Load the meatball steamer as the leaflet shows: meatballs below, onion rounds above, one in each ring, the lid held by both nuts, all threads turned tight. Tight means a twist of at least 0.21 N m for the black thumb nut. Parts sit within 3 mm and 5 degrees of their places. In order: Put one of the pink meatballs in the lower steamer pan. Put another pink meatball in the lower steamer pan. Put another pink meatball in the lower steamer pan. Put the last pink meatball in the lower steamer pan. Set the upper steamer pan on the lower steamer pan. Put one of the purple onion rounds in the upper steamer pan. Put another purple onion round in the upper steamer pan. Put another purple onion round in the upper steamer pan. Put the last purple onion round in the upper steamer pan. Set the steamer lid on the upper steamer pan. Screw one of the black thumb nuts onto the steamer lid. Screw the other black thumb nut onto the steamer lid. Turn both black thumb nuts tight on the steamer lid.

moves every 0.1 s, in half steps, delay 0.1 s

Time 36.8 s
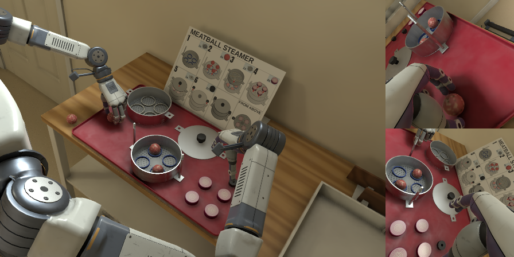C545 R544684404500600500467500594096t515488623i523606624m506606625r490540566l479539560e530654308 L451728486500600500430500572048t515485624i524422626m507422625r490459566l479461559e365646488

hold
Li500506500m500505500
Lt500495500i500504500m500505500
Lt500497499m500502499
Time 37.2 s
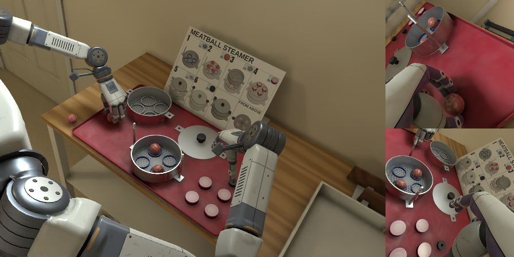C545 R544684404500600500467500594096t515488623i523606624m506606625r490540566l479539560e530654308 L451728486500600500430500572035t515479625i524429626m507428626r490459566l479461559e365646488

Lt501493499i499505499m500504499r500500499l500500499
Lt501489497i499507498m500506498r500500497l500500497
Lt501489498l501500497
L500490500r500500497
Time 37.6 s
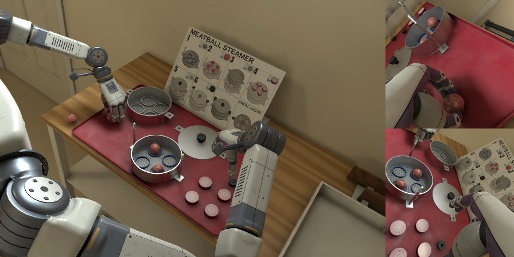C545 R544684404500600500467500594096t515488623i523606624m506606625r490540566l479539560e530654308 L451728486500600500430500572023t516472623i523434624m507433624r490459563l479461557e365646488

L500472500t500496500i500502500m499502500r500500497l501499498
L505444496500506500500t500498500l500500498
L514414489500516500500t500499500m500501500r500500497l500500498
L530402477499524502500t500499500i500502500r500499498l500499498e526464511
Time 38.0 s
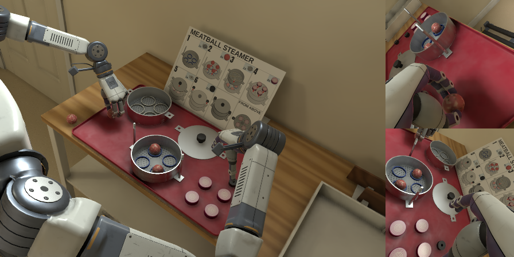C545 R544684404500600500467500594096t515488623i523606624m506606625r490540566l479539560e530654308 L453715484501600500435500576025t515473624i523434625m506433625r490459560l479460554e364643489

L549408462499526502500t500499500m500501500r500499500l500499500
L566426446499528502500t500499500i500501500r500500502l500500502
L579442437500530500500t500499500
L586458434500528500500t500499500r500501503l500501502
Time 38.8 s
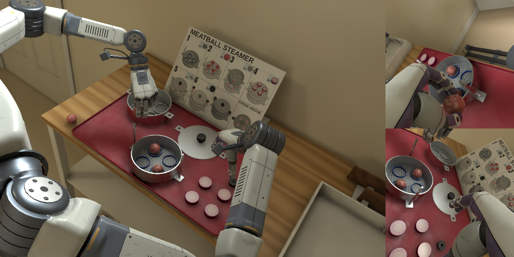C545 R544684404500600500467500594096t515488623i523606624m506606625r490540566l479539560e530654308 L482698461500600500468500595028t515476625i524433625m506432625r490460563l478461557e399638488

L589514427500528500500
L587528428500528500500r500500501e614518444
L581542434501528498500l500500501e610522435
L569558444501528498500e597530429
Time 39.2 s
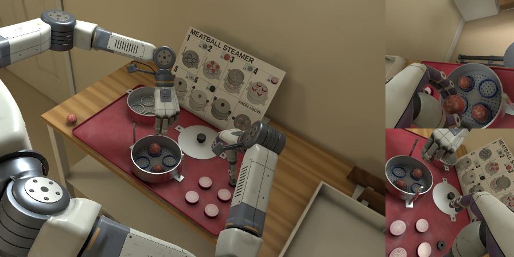C545 R544684404500600500467500594096t515488623i523606624m506606625r490540566l479539560e530654308 L500703446499600500488500599028t515476625i524433625m506432625r490460564l479461558e422642477

L551572459501526498500e579540430
L528564476500520500500e552532446
L511534492
hold
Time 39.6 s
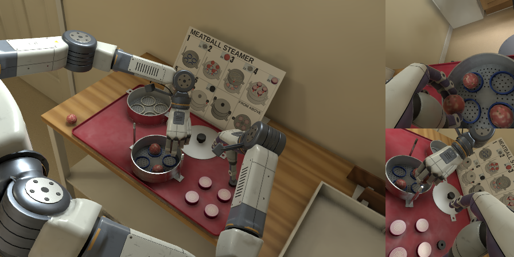C545 R544684404500600500467500594096t515488623i523606624m506606625r490540566l479539560e530654308 L507715440499600500502500600028t515476625i524433625m506432625r490460565l478461559e434648465

L499498502
hold
hold
hold
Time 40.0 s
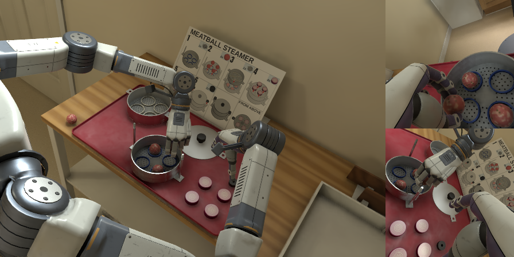C545 R544684404500600500467500594096t515488623i523606624m506606625r490540566l479539560e530654308 L507715440500600500502500600028t515476625i524433625m506432625r490460565l478461559e434648466

L502500501
hold
hold
hold
hold
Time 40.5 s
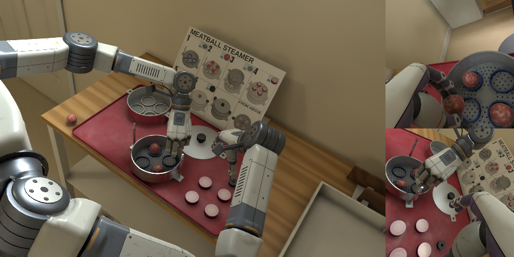C545 R544684404500600500467500594096t515488623i523606624m506606625r490540566l479539560e530654308 L508715440500600500502500600028t515476625i524433625m506432625r490460565l478461559e434648465

Lr500500501
hold
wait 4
L501524498
L499548497
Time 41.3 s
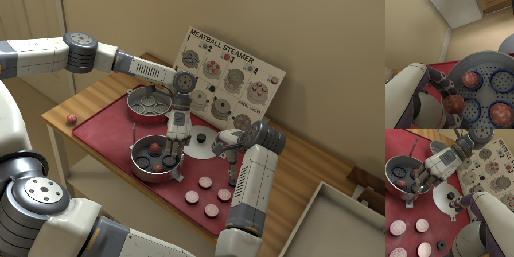C545 R544684404500600500467500594096t515488623i523606624m506606625r490540566l479539560e530654308 L508718440500600500501500600028t515476625i524433625m506432625r490460565l478461559e434648465

L499556497
L500546500
L500534500
L500524500
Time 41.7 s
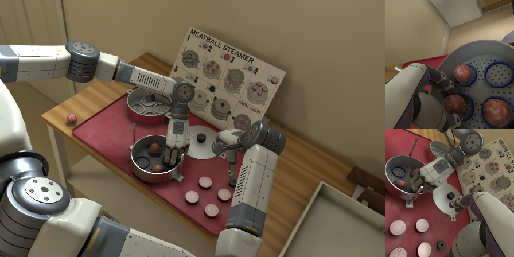C545 R544684404500600500467500594096t515488623i523606624m506606625r490540566l479539560e530654308 L507726440499600500502500600028t515476625i524433625m506432625r490460565l478461559e435654461

L500514500
hold
hold
hold
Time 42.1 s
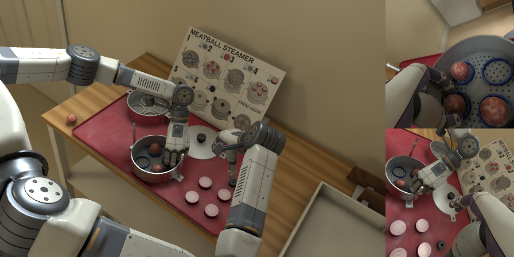C545 R544684404500600500467500594096t515488623i523606624m506606625r490540566l479539560e530654308 L507727440500600500502500600028t515476625i524433625m506432625r490460565l478461559e436655460

hold
L500500500
Lt500499499i500501500m500499500
Lt500503500i500496500m500496500
L500500500500502500500t500507500i500491500m500491500l500500501
Lt500507500i500490500m500491500r500500501
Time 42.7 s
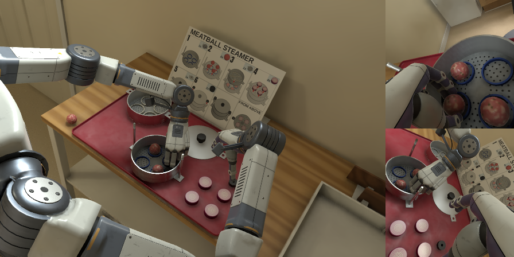C545 R544684404500600500467500594096t515488623i523606624m506606625r490540566l479539560e530654308 L507727440500600500502500600036t515479625i524429625m506428625r490460565l478461559e436655460

Lt500506500m500494500
L500500500500502500500t500503500
L500490500
L497474501500498500500
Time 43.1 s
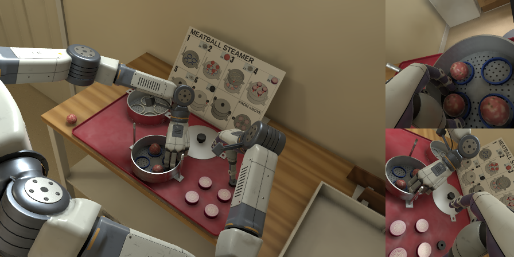C545 R544684404500600500467500594096t515488623i523606624m506606625r490540566l479539560e530654308 L507727440500600500503500600047t514485625i524422625m506422625r490460566l478461560e436655460

L485452508500498500500e476470537
L462436517500502500500e455462558
L439430527500504500500e437458571
L420442533500504500500
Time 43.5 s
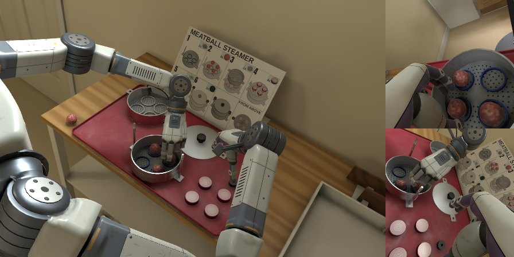C545 R544684404500600500467500594096t515488623i523606624m506606625r490540566l479539560e530654308 L501715443500600501504499600047t514485625i524422625m506422625r490460566l478461560e427648471

L410454539499504502500
L406466539497504501500
L403474540497506501500e407480549
L400480541e404480543
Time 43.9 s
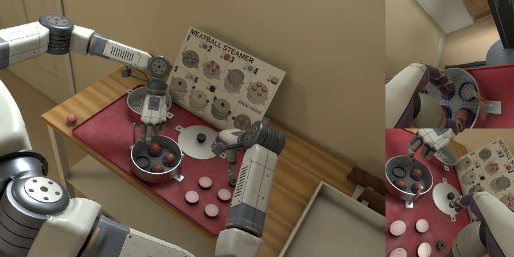C545 R544684404500600500467500594096t515488623i523606624m506606625r490540566l479539560e530654308 L482708451500600500507500600047t514485625i524422625m506422625r490460566l478461560e409643483

L401484544499504502500e408482534
L401488544499506502500e408488527
L399494543e409490520
L399496543500506500500e407490515
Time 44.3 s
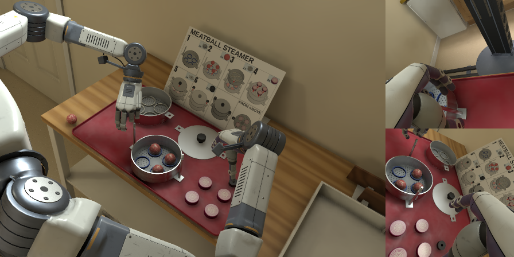C545 R544684404500600500467500594096t515488623i523606624m506606625r490540566l479539560e530654308 L462705460500600500510500599047t514485625i524422625m506422625r490460566l478461560e389640489

L399500543e410488510
L401502544499504502500e412486504
L399506543499504502500
L402510542500506500500
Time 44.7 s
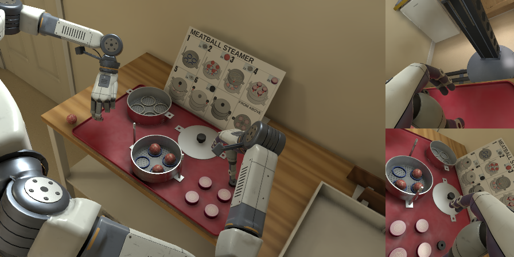C545 R544684404500600500467500594096t515488623i523606624m506606625r490540566l479539560e530654308 L441705469500600500513500599047t514485625i524422625m506422625r490460566l478461560e370638491

L402518542500506500500
L402524542499506502500
L414534537
L431548530501504503500
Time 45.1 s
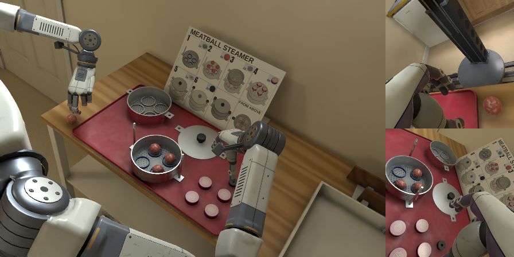C545 R544684404500600500467500594096t515488623i523606624m506606625r490540566l479539560e530654308 L422710477501600500517500599047t514485625i524422625m506422625r490460566l478461560e355637488

L453544521
L478524509
L495506502
hold
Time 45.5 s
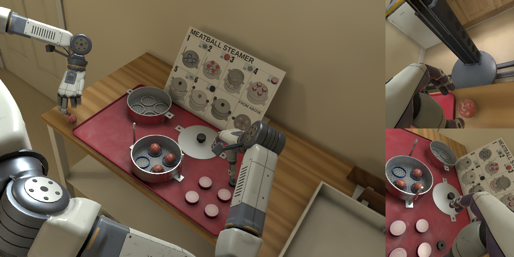C545 R544684404500600500467500594096t515488623i523606624m506606625r490540566l479539560e530654308 L416716480500600500518500598047t514485625i524422625m506422625r490460566l478461560e351638487

hold
L501534498e510504503
L501566498
L500574500
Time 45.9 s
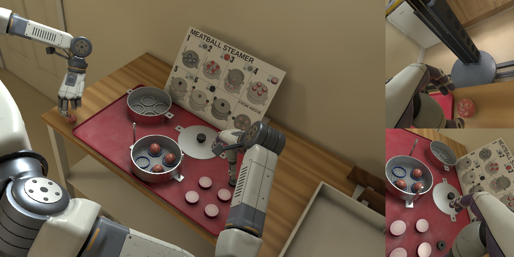C545 R544684404500600500467500594096t515488623i523606624m506606625r490540566l479539560e530654308 L416722479500600500518500598047t514485625i524422625m506422625r490460566l478461560e354640487

L500554500
L500530500
hold
hold
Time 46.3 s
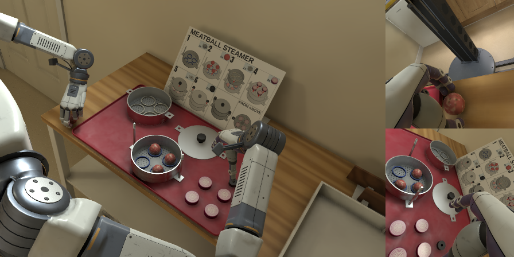C545 R544684404500600500467500594096t515488623i523606624m506606625r490540566l479539560e530654308 L416730479499600500518500598047t514485625i524422625m506422625r490460566l478461560e356643487

L500500500
hold
Lt501494500i500505500m500505500
hold
Lt500494500i500505500m500505500
Lt500495500i500505500m500505500
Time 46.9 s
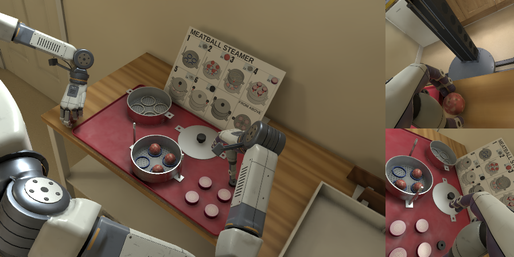C545 R544684404500600500467500594096t515488623i523606624m506606625r490540566l479539560e530654308 L416730479500600500518500598037t515479625i524427625m506427625r490460566l478461560e356643487

Lt500496499i500502499m500502499r500500499l501500499
Lt500498500i500502500m500502500l501500500
Lt500496499i500502500m500502500
Lt500492498i499505499m500504499r500500498l500499498
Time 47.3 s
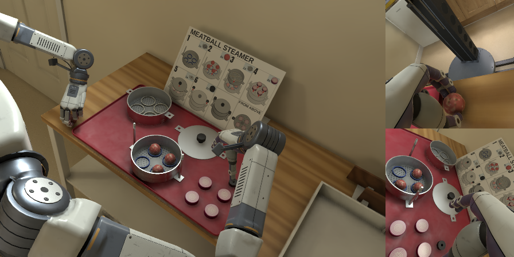C545 R544684404500600500467500594096t515488623i523606624m506606625r490540566l479539560e530654308 L416730479500600500518500598033t515477625i524429625m506429625r490460566l479461559e356643487

Lt501488497i499506498m500506498r500500497l501500497
Lt501492498i500504499l501500497
L500490500t500495500m500502500r500500497l501500498
L501472498t500498500r500500497l500500498
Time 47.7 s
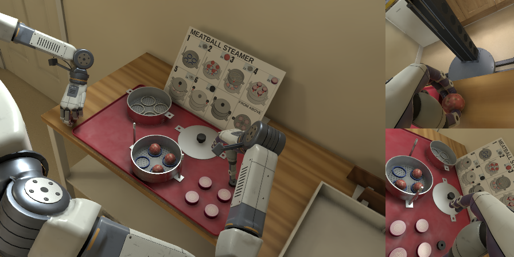C545 R544684404500600500467500594096t515488623i523606624m506606625r490540566l479539560e530654308 L416729479500600500518500598023t516471623i524433624m506433624r490460563l479461556e356642487

L507446495501496498500t500499500i500502500l500500498
L520422488500490500500r500499498l500499498
L536410478500486500500t500499500i500501500m500501500l500499499
L552414468498486499500t500499500r500499501l500500501e512476506
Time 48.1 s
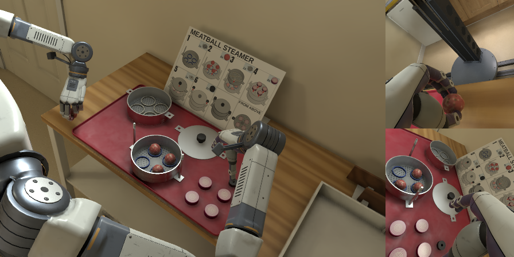C545 R544684404500600500467500594096t515488623i523606624m506606625r490540566l479539560e530654308 L418717478500600500514500599026t515473624i524433625m506432625r490459560l479460554e353638487

L565428461500486500500r500500502l500500502e529480510
L575440455500486500500t500499500r500500503l500500502e541486512
L580450449499486502500l501500502
L586460447498486499500t500499500i500501500m500501500r500500502
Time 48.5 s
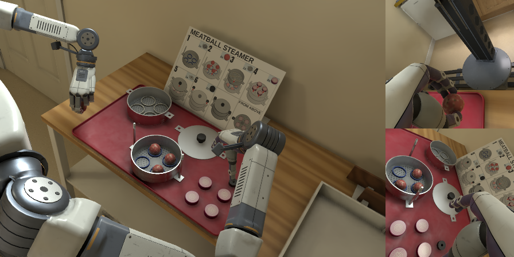C545 R544684404500600500467500594096t515488623i523606624m506606625r490540566l479539560e530654308 L432703469500600501504499600027t515475624i524432625m506432625r490459562l478460556e360635490

L589468445498486499500l500501502
L590474443498486499500r500500501
L589480445500486500500r500500501e579498504
L592484444501486498500e580498501
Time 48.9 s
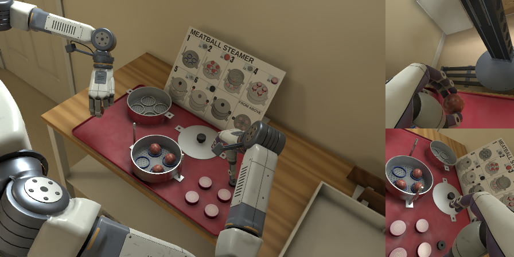C545 R544684404500600500467500594096t515488623i523606624m506606625r490540566l479539560e530654308 L449697458500600500494500600028t515475625i524432625m506432625r490459564l478461558e375636491

L593490442501486498500e585500496
L593496442500486500500e588506491
L592502444500486500500e583510487
L591510446499486497500r500500501e583508482
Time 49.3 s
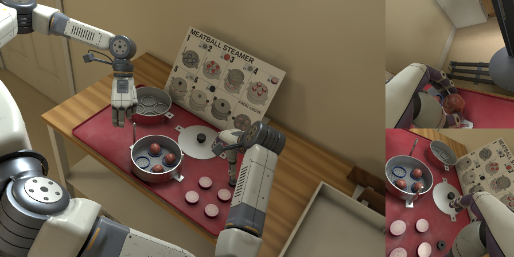C545 R544684404500600500467500594096t515488623i523606624m506606625r490540566l479539560e530654308 L468695446499600500484500599028t515475625i524432625m506432625r490459564l478461558e393637489

L582528450499486497500
L562554462501488498500
L537576476
L515588492
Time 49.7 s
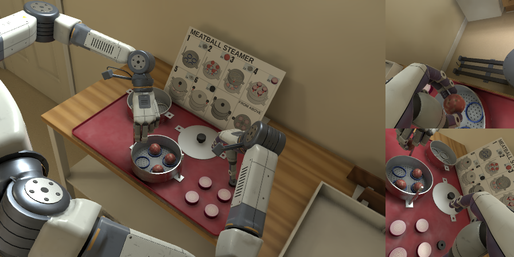C545 R544684404500600500467500594096t515488623i523606624m506606625r490540566l479539560e530654308 L483702437499600500476500597028t515475625i524432625m506432625r490459565l478461558e406642485

L502574501l501500501
L497540501
hold
hold
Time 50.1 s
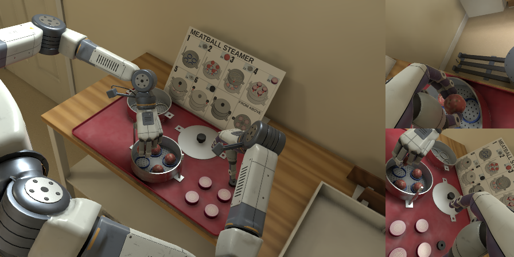C545 R544684405500600500467500594096t515488623i523606624m506606625r490540566l479539560e530654308 L484714436500600500475500597028t515475625i524432625m506432625r490459565l479461559e407647483

hold
L499498502500498500500
hold
L499512502e503498499
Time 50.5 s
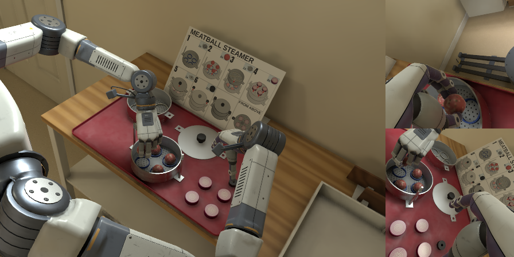C545 R544684404500600500467500594096t515488623i523606624m506606625r490540566l479539560e530654308 L484714436500600500475500597028t515475625i524432625m506432625r490459565l479461559e406647483

L502536501
L502552501
L500552500
L500542500
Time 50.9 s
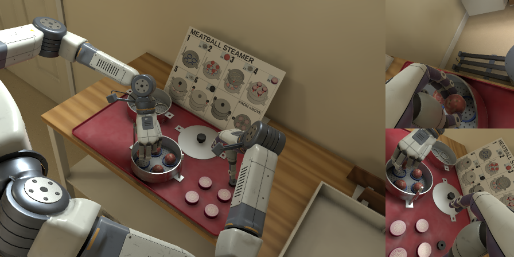C545 R544684404500600500467500594096t515488623i523606624m506606625r490540566l479539560e530654308 L484721437500600500475500597028t515475625i524432625m506432625r490459565l479461559e407651482

L500532500
L500520500
hold
hold
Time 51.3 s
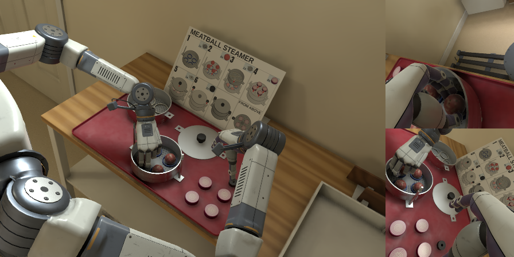C545 R544684404500600500467500594096t515488623i523606624m506606625r490540566l479539560e530654308 L484727437500600500475500597028t515475625i524432625m506432625r490459565l479461559e408654481

hold
Lt500499500i499500500m500499500
L500500500500502500500t500503500i500496500m500496500
Lt500507500i500492500m500492500r500501501
L500500500500502500500t500508500i500492500m500492500
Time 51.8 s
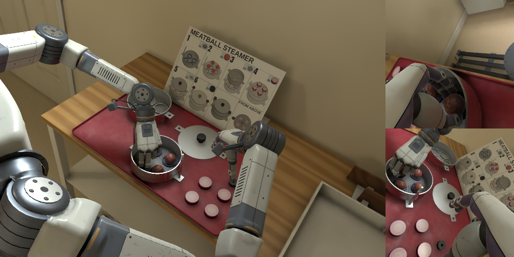C545 R544684404500600500467500594096t515488623i523606624m506606625r490540566l479539560e530654308 L484727437500600500475500597033t515477625i524429625m506429625r490459565l479461559e408654481

Li500494500m500494500
L500500500500502500500
hold
hold
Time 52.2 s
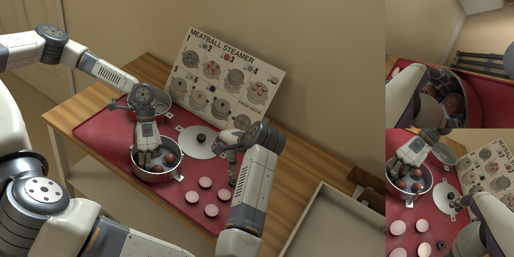C545 R544684404500600500467500594096t515488623i523606624m506606625r490540566l479539560e530654308 L485727437500600500476500597047t515484625i524422625m506422626r490460566l479461559e408654480

hold
hold
hold
L498500499
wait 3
Rt500511501i500485501m500488500 L500484500
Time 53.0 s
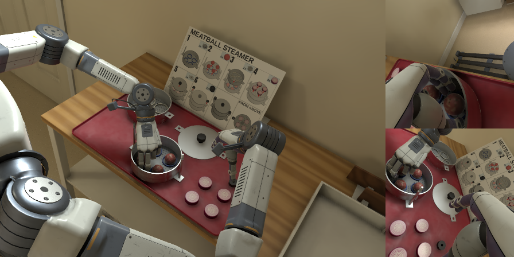C545 R544684404500600500467500594096t515488623i523605624m506606625r490540566l479539560e530654308 L484727436500600500477500597047t515484625i524422625m506422626r490460566l479461559e408654481

R497500505 L500466500
R482506531501496498500t500514501i501487500m500488500 L500434500e494462515
R463512560504494497500t500512500i501489500m500488500 L500412504e493448519
R448516584504492497500t500512500i500488500m500488500 L498402521501496498500e482444522
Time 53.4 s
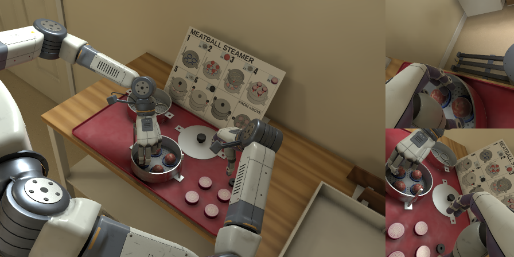C545 R539685412501600501465499594066t515505625i524585626m506588625r490540566l479539560e530655312 L484713437500600500476500597047t515484625i524422625m506422626r490460566l479461559e407647483

R443516594505492496500t500512500i500488500m500488500 L492404541502490496500e468448524
R441518598505492496500t500511500i500488500m500488500 L489422566505488496500e457456523
R441520598505492494500t500510500i500488500m500488500 L485440587505488496500e454466519
R442522596505492494500t500509500i500492500m500488500 L485458600505490496500e456474516
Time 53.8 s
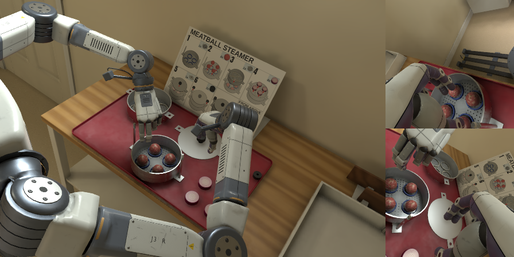C545 R529689430504600504460498591041t515517624i524571626m506575625r490540566l479539560e528659329 L482699449503600503470498595047t515484625i524422625m506422626r490460566l479461559e399638488

R442522596505492496500t500510500i500494500m500495500 L485470604505488496500
R443522594505492496500t500508500m500495500 L484480606506488496500
R442524596506492496500t500504500m500496500 L483488608505488498500
R443528594506492496500i500498499m500498499 L482494610506488496500
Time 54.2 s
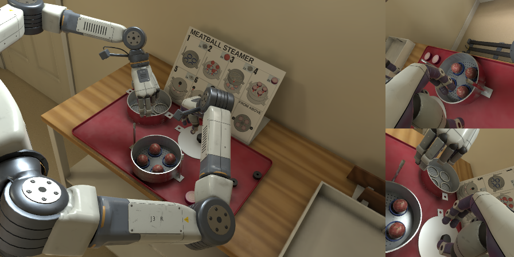C545 R517693449506600507454496589024t515527625i524566626m506567626r490540566l479539560e524661346 L479694471505600507462496592047t515484625i524422625m506422626r490460566l479461559e391635490

R443528594506492496500t500507498i499496499m500496499r500500498l500501499 L483500608506488496500e482494504
R444530592507490495500t500501500i499500500m500499500r500500499 L483504608506490496500e487494503
R444532592507490495500i500501500 L485510609506490496500e497500501
R446536592507492495500t500498501r500500501l500500501 L484518606506488496500e498508499
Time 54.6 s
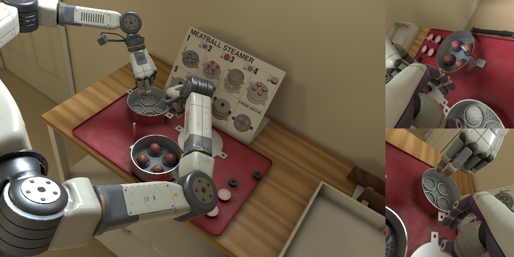C545 R506700469508599512448494585020t515529624i523564625m506565625r490540565l479540559e515662364 L476695493508599511454494589047t515484625i524422625m506422626r490460566l479461559e387635490

R448542588506492496500i501501500m500501500 L483528604506488496500e505510498
R454552576505492496500e443496567 L485538600508488497500
R464556558505494496500e455490553 L486548594508488497500
R482538531e475492527 L490562571508490497500
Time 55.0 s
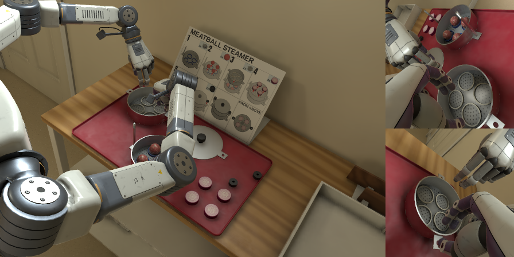C545 R496710485510598515444494582022t515528625i524565625m506566625r490540566l478539560e503661378 L473702514508598516447491584047t515484625i524422625m506422626r490460566l479461559e390638490

L494568546505490498500
R503500499 L498548521
R501500498 L499520506503498499500
hold
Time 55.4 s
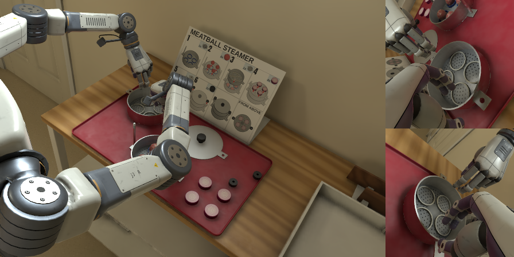C545 R496712486511598516443493582022t515528625i524565625m506566625r490540566l478539560e502661379 L472712520508598518443490582047t515484625i524422625m506422626r490460566l479461559e393643488

L500498500
hold
R502516501e499500502 L502514501t500492500i500512500m500512500
R501542503e493500505 L502542501
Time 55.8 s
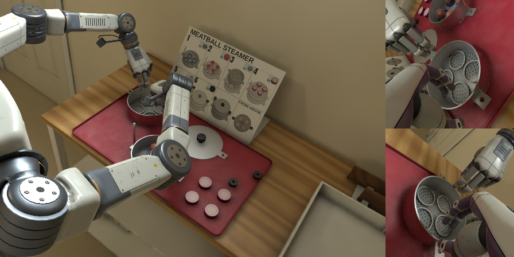C545 R496713486511598516443493582022t515528625i524565625m506566625r490540566l478539560e502661379 L472712521509598519443489582043t515483625i524425626m506424626r490460566l479461559e393643488

R499556502e491500509 L502558501t500493500i500507500m500507500
R499552502e491500509 L500552500t500494500i499504500m500504500
R502534501e495500506 L500534500t500495500
R500516500e496500503 Lt501496499m500503499r500500499
